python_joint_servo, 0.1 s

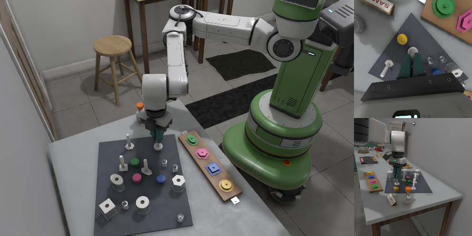R joints 76 91 -98 119 87 -82 30, 762 -206 76, 0 0 -100, -21 98 0, 10. Torso joints 284. Base. Camera 1213 256 802, -55 -46 -70, -64 77 1
arm.servo_j([1.331, 1.594, -1.717, 2.075, 1.523, -1.433, 0.531])
arm.gripper.move(0.010)
torso.move(0.284)
base.move(0.000, 0.000, 0.000)

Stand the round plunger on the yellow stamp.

arm.servo_j([1.303, 1.645, -1.668, 2.144, 1.585, -1.451, 0.666])
arm.gripper.move(0.008)
